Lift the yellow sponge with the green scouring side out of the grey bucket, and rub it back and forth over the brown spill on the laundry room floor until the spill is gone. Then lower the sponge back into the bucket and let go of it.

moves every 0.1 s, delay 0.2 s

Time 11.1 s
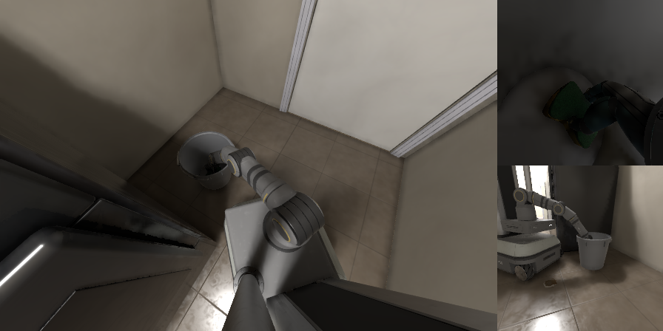C561 R441737370524597492413525543024t514524603i517559604m504562604e490628325

Rt500503500i500497500
hold
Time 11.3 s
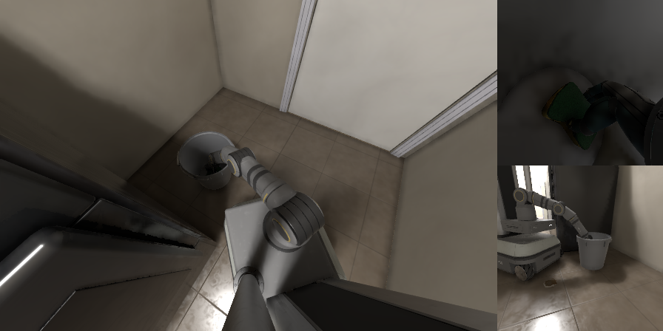C561 R441737370524597492413525543029t513519604i517560605m504562605e490627325

Rt500504499i500497499m500497499
hold
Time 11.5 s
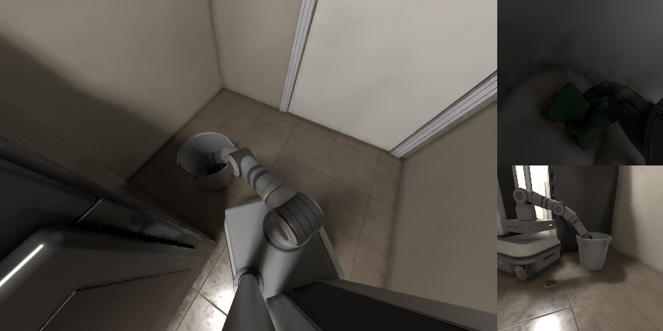C561 R441736370524597492413525543033t513516605i517561605m504563605e490627325

R500496500t500505500i500498500m500497500
R500486500
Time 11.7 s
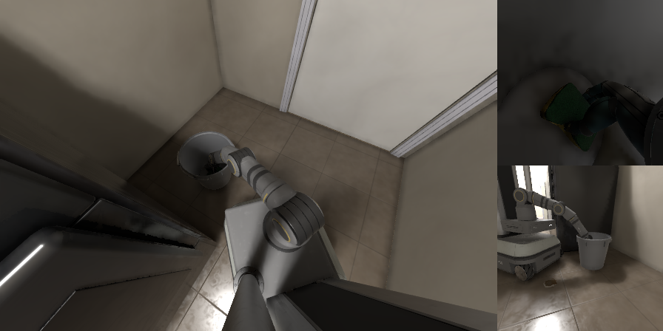C561 R441736370524597492413525543035t513514605i517561605m504563605e490627325

R500473500
R500458501t500507499
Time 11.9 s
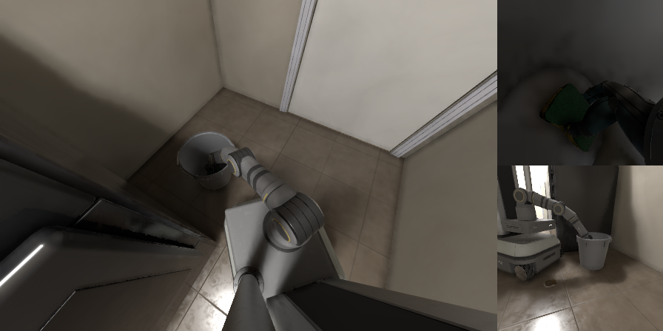C561 R441736370524597492413525543038t513513605i517562606m504564606e490626325

R502446501
R504437502
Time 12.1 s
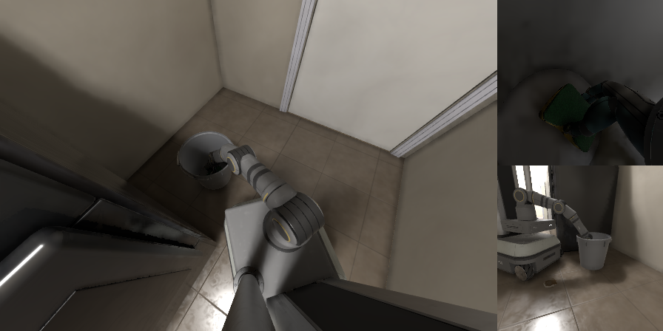C561 R441732369524597492413525543039t513512605i517563606m504564606e490620327

R505431502500498500500
R507429503500495500500t500507499
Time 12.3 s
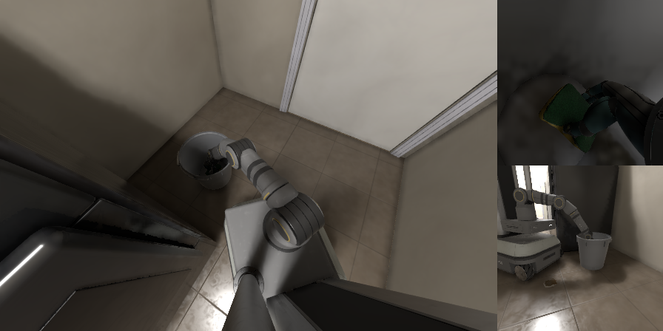C561 R441723370524597492413524543039t513512605i517563606m504564606e491610328

R509428503499491500500
R512428504499489501500
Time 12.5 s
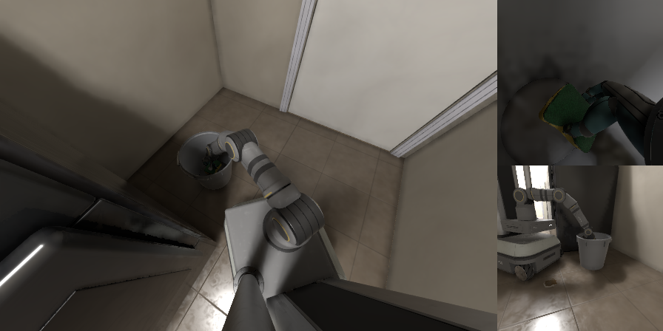C561 R442713370523597493413524542039t513512605i517563606m504564606e492599328

R515429506499487501500
R518430507499486501500
